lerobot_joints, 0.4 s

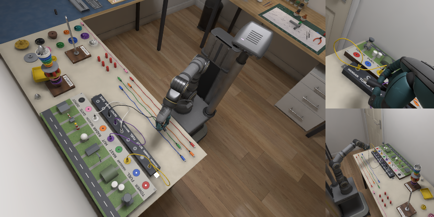R joints -4 -8 14 83 2 61 20, 450 163 160, 7 24 -97, 100 4 9, 2, tips 15 28 90, 16 48 92, 5 38 54. Torso joints 231. Base. Camera 805 411 987, -43 -33 -84, -75 65 13
{"j1.pos": -4.4, "j2.pos": -8.0, "j3.pos": 13.6, "j4.pos": 82.5, "j5.pos": 1.7, "j6.pos": 61.4, "j7.pos": 20.1, "grip.pos": 3, "thumb_x.pos": 14.7, "thumb_y.pos": 27.8, "thumb_z.pos": 90.0, "index_x.pos": 16.1, "index_y.pos": 47.7, "index_z.pos": 91.6, "middle_x.pos": 5.2, "middle_y.pos": 37.8, "middle_z.pos": 53.8, "t1.pos": 230.8, "forward.pos": 0.0, "left.pos": 0.0, "turn_left.pos": 0.0}

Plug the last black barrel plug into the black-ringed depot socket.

{"j1.pos": -2.7, "j2.pos": 2.0, "j3.pos": 12.8, "j4.pos": 54.7, "j5.pos": -9.8, "j6.pos": 80.5, "j7.pos": 3.9, "grip.pos": 1, "thumb_x.pos": 16.3, "thumb_y.pos": 36.5, "thumb_z.pos": 87.0, "index_x.pos": 16.8, "index_y.pos": 40.1, "index_z.pos": 87.6, "middle_x.pos": 5.2, "middle_y.pos": 37.5, "middle_z.pos": 53.6, "t1.pos": 230.7, "forward.pos": 0.0, "left.pos": 0.0, "turn_left.pos": 0.0}
